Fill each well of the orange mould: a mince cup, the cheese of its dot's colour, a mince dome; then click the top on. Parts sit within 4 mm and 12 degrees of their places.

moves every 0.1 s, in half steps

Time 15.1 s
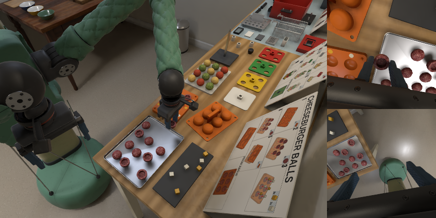C549 R435615315500600500424500435110e325580256 L504668377500600499439499421035e484571493

L515494610
L512496604
L510498590
L508498572
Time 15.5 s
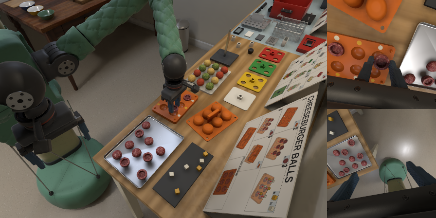C549 R435615315500600500424500435110e325580256 L507668397500600499438499421035e480585517

L508496564e493570555
L507496562e493572553
L507498560e482532542
L507496560e466470527
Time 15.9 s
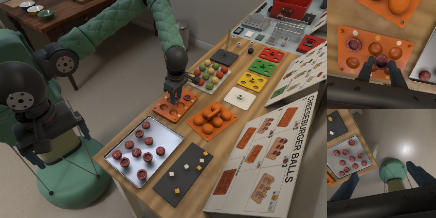C549 R435615315500600500424500435110e325580256 L509668409500600499439499421035e477598529

L503494561e455436519
L503494561e454432514
L507500570e453450520
L510508574
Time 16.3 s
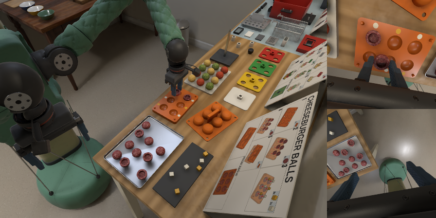C549 R434615314500600500424500435110e324580256 L511669422500600500439500421035e465583535

L508514558
L504516532
L499510513
L497502503
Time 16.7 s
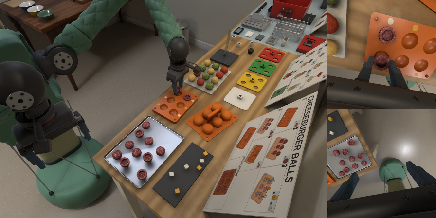C549 R435615315500600500424500435110e325580256 L512672429500600500439500421035e460581539

hold
hold
L498504500
L498514500
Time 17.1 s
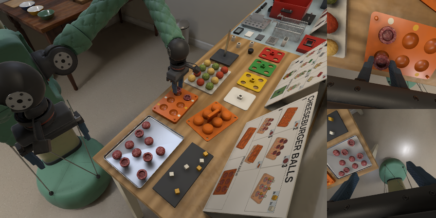C549 R435615315500600500424500435110e325580256 L512673429500600500439500421035e460581539

L498520500
L498518500
L498512500
L498506500502500500510
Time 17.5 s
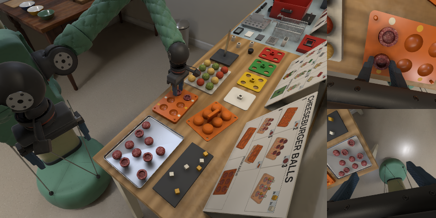C549 R435615315500600500424500435110e325580256 L512677429500600500439500421035e461583538

hold
hold
hold
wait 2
L496482499
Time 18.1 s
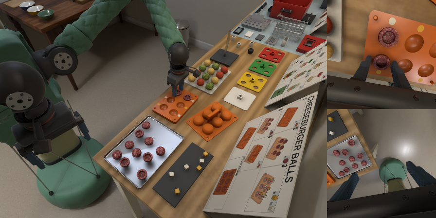C549 R435615315500600500424500435110e325580256 L512677429500600501439500421045e462583538

L493468496
L480464476
L464468453
L448482433e548526467
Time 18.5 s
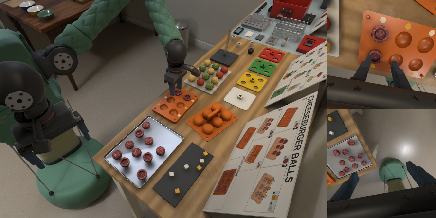C549 R435615315500600500424500435110e325580256 L508671424500600501439501421045e463583537

L443492421e556530461
L444498425e557530455
L446498431e560546458
L449496435498500500500e552530454
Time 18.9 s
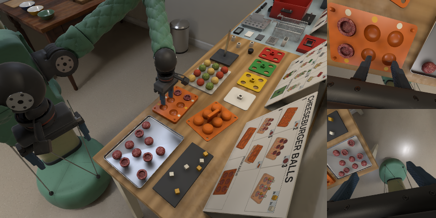C549 R435615314500600500424500435110e325580256 L497671408500600501439501421045e473588529

L449496436e538476437
L449496435e526438421
L442494426e526428407
L438496419e526432397
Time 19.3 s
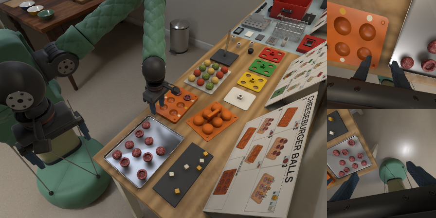C549 R435615315500600500424500435110e325580256 L487671395500600501439501421045e478579515

L437496415
L440498416
L444498425
L451500436
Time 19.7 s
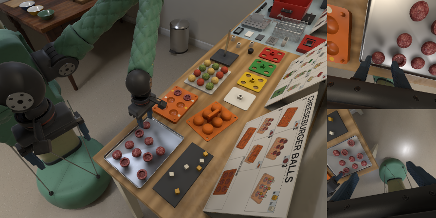C549 R435615314500600500424500435110e325580256 L475671378500600501439501421045e481565494

L462502454
L473506468
L486504485
hold
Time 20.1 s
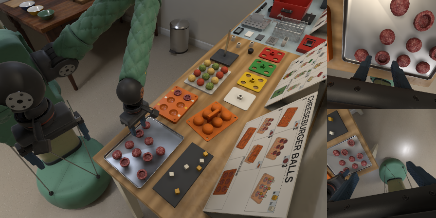C549 R435615315500600500424500435110e325580256 L469672370500600501439500421045e481561483

hold
hold
L498504499
L497514497
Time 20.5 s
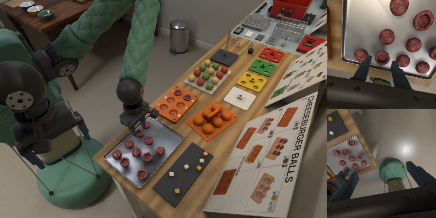C549 R435615315500600500424500435110e325580256 L469672370500600500439500421045e481561483

L500520498
L498518500
L498512500
L496504501
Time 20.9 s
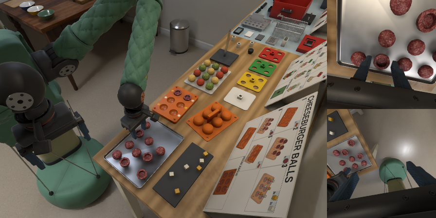C549 R435615315500600500424500435110e325580256 L470677370500600500439500421045e482562481

hold
hold
L498498500500500500487
hold
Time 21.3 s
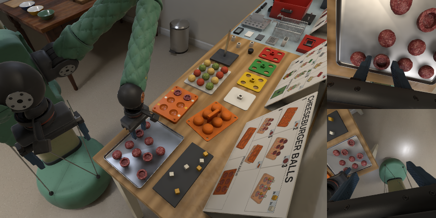C549 R435615315500600500424500435110e325580256 L469677370500600500439500421045e483562481

hold
L498496500
hold
L498496500500500498495
hold
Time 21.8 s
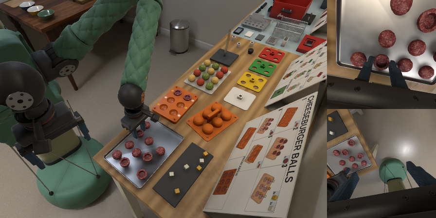C549 R435615315500600500424500435110e325580256 L470677370500600500439500421036e483562481

hold
L498480499
L500466502
L515454517
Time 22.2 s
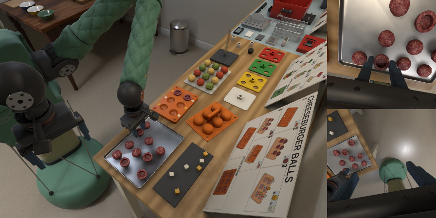C549 R435615315500600500424500435110e325580256 L470674370501600500439500421035e482561482

L533456535
L554468552
L569486563
L577496569
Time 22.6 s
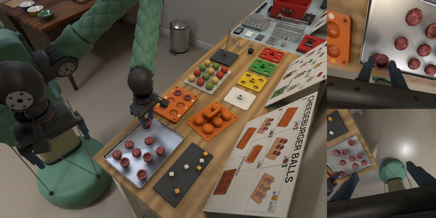C549 R435615315500600500424500435110e325580256 L480668380500600499439499421035e480568498

L578496571
L577496569
L575496570
L576496572
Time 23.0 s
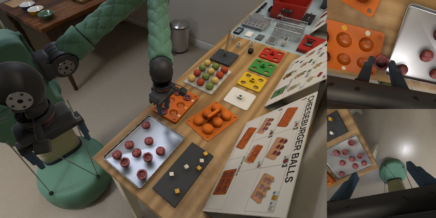C549 R435615315500600500424500435110e325580256 L497668394500600499439499421035e479582516

L576498572
L567502564502500500500
L556508552
L538512536
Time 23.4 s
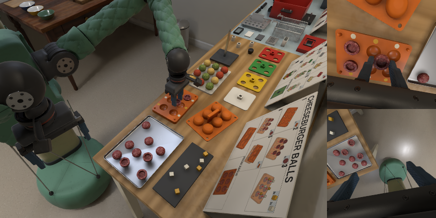C549 R435615315500600500424500435110e325580256 L511669406499600500438499421035e477593527

L519514520
L504510509
hold
hold
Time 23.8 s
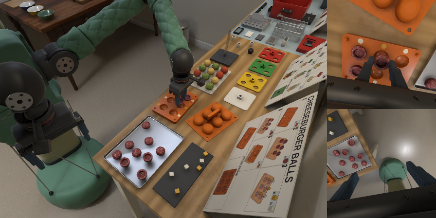C549 R435615315500600500424500435110e325580256 L514672409500600500438500421035e477594528

hold
hold
L498506500
L499514502
L499520502
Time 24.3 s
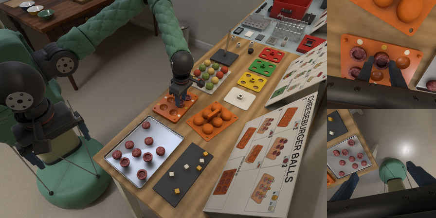C549 R435615315500600500424500435110e325580256 L514674409500600500438500421035e477595528

L499518502
L498512500
L496506501500500500510
hold
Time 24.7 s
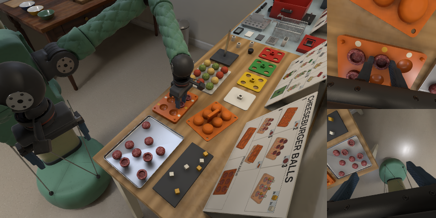C549 R435615315500600500424500435110e325580256 L514677409500600500439500421044e478597527

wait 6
L497496503
hold
hold
hold
L496480501
L495464497
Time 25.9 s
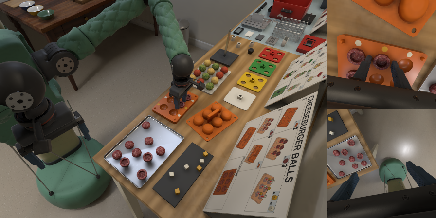C549 R435615315500600500424500435110e325580256 L514676409500600500439500421045e477597528

L483460473
L468472448
L459484428
L455492419
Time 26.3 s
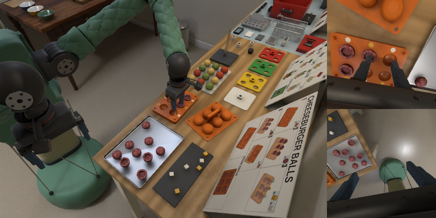C549 R435615315500600500424500435110e325580256 L509671400500600501438500421045e480590520

L451496411
L450496407
L447496404
L447496404
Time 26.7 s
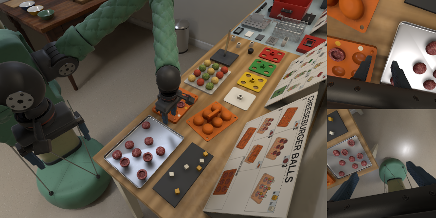C549 R435615315500600500424500435110e325580256 L500671381500600501438501421045e484575500

L447496404
L450496405
L449496402
L447496402
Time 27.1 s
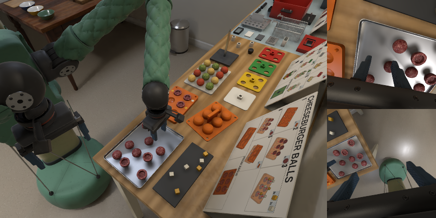C549 R435615315500600500424500435110e325580256 L489671361500600501438501421045e485564477

L450498409
L458498422e519506411
L469500444e524526438
L479506466e517522454
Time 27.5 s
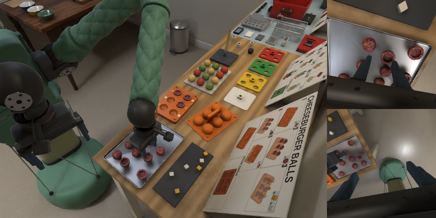C549 R435615314500600500424500435110e325579256 L481671345500600501438501421045e487562460

L487504483e508510467
hold
hold
hold
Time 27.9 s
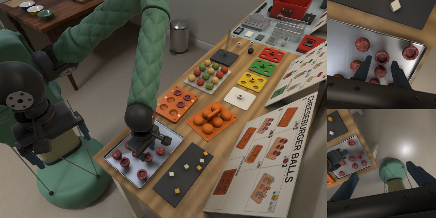C549 R435615315500600500424500435110e325580256 L479672343500600500438500421045e487563458

hold
hold
L500498498
hold
hold
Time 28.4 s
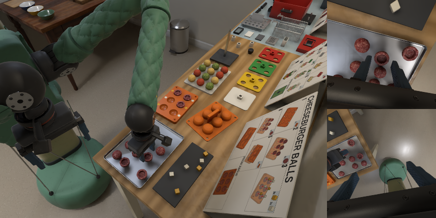C549 R435615315500600500424500435110e325580256 L479672343500600500438500421045e487563457

L498496500500500498500
hold
hold
L498506500
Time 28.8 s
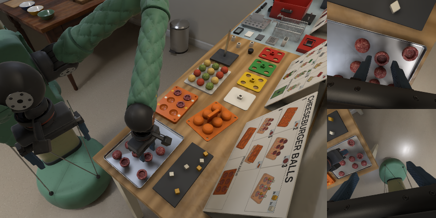C549 R435615315500600500424500435110e325580256 L480672343500600500438500421045e487562457

L498516500
L498520500
L496518501
L496510501
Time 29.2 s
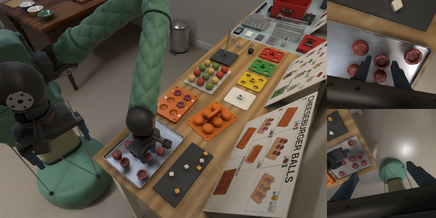C549 R435615315500600500424500435110e325580256 L480677343500600500438500421045e488564456

L496504501500500500500
hold
L498498500500500500487
hold
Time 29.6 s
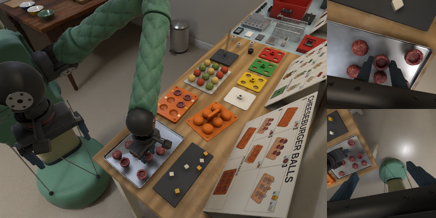C549 R435615315500600500424500435110e325580256 L480677343500600500438500421036e488564455

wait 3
L498498500500500500496
hold
hold
L498480500
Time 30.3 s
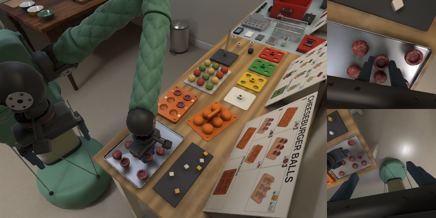C549 R435615315500600500424500435110e325580256 L480677343500600500438500421035e488564456

L500462506
L505452530
L513454561
L522470589
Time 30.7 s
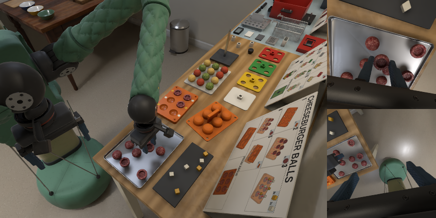C549 R435615315500600500424500435110e325580256 L482669351500600500438500421035e487563465

L531486606
L532496610
L532498610e499560612
L530498610e496570616
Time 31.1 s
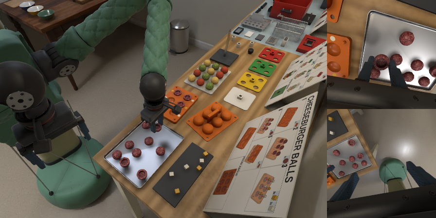C549 R435615315500600500424500435110e325580256 L489668373500600499438499421035e486573491

L532496612e492580615
L531496608e488588610
L529496598e487596598
L522498581
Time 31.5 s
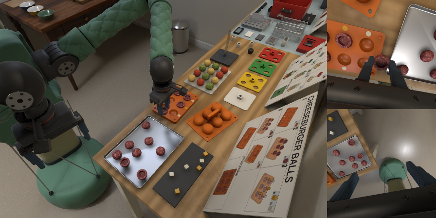C549 R435615315500600500424500435110e325580256 L496668394500600499438499421035e483593517

L514498556
L511496543
L510496539
L509496543e500592531
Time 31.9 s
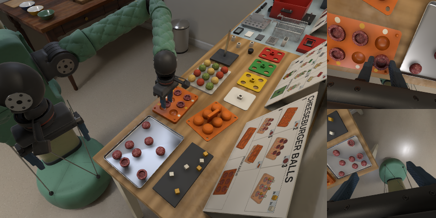C549 R435615314500600500424500435110e325580256 L499668403500600500438500421035e482610527

L509498543e506644525
L507500537e512672505
L506502532e508660492
L505502528e501604487
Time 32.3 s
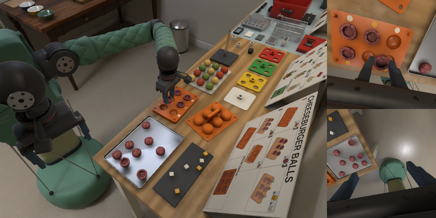C549 R435615315500600500424500435110e325580256 L501668410500600499438499421035e484646529

L502500524e496570493
L502500526e493550498
L504500526e491536504
L504504526e489526507
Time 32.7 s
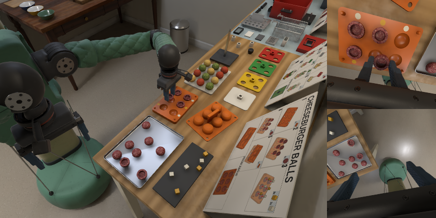C549 R435615315500600500424500435110e324580256 L502669414500600500438500421035e482661529

L504510526e486512512
L503516522e485508516
L501510512e492498510
hold
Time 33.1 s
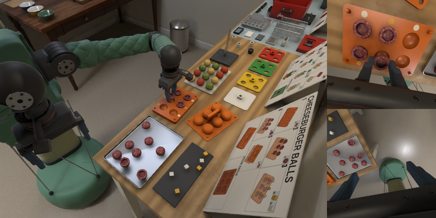C549 R435615315500600500424500435110e325580256 L503672418500600500438500421035e479665531

hold
hold
L498506500e500488506
L498514499e500482506
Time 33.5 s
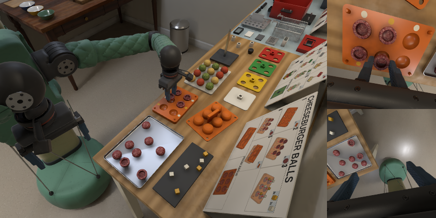C549 R435615315500600500424500435110e325580256 L503674418500600500438500421035e478664532

L496520499e497484511
L496518501e496486509
L496514501e497482511
L498504500500500500511e501478506
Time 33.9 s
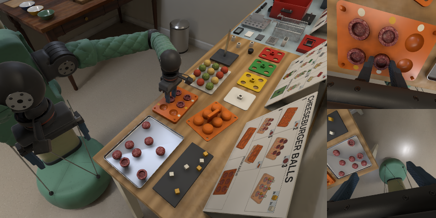C549 R435615315500600500424500435110e325580256 L503677418500600500438500421035e477663534

L498498500e504480499
L498498500e502488501
hold
hold
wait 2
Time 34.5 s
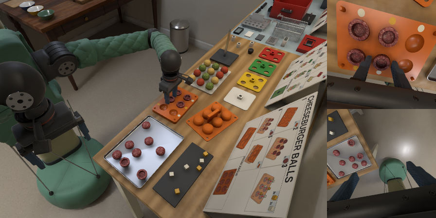C549 R435615315500600500424500435110e325580256 L503677417500600500438500421046e477662534

hold
L496496499
hold
L496496501
hold
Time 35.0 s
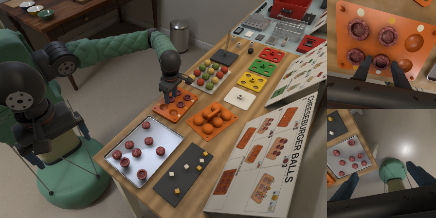C549 R435615315500600500424500435110e325580256 L503677417500600500438500421046e478662534

hold
L496478499
L494462493
L480460468
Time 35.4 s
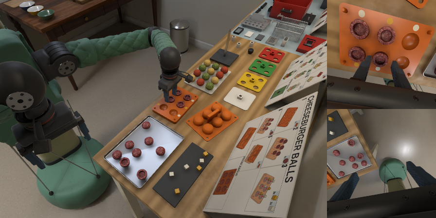C549 R435615315500600500424500435110e325580256 L503673416500600500438500421046e479659533

L465472441
L457482428
L455490427e525314461
L455496427e523332443
